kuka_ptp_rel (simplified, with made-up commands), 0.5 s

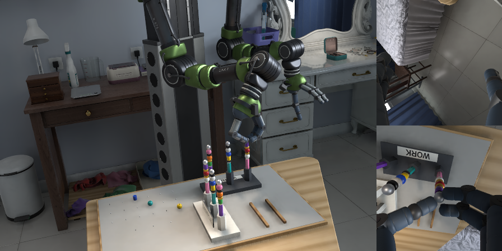R joints -13 13 91 -42 -112 -85, 528 -189 159, 0 -1 -100, 10 100 -1, 3, tips 0 -11 129, 12 12 131, -12 6 129. L joints 0 -18 119 -2 -100 -3, 438 224 136, 65 0 -76, -75 6 -65, 126, tips 0 75 145, 12 -74 147, -12 -74 147. Torso joints 710. Base. Camera 1346 -957 670, -77 52 -37, 59 81 -9

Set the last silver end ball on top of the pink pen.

R: PTP_REL {A1 0.01, A2 0.02, A3 -0.05, A4 0.01, A5 0.02, A6 0.01}
R: GRIP(6.7)
R: SET_thumb({thumb_x 0.0, thumb_y -5.2, thumb_z 1.6})
R: SET_index({index_x 0.0, index_y 7.0, index_z 2.7})
R: SET_middle({middle_x 0.0, middle_y 1.9, middle_z 0.1})
